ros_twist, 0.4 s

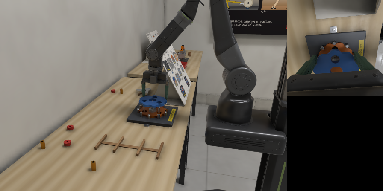R 424 -35 85, 1 0 -100, -100 -1 -1, 99. Base. Camera 184 1013 494, 26 -90 -35, -96 -27 0

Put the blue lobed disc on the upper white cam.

twist: {linear: {x: 0.001, y: 0.002, z: -0.012}, angular: {x: 0.00, y: 0.00, z: 0.00}}
gripper: {position: 0.086}
cmd_vel: {linear: {x: 0.000, y: 0.000}, angular: {z: 0.000}}
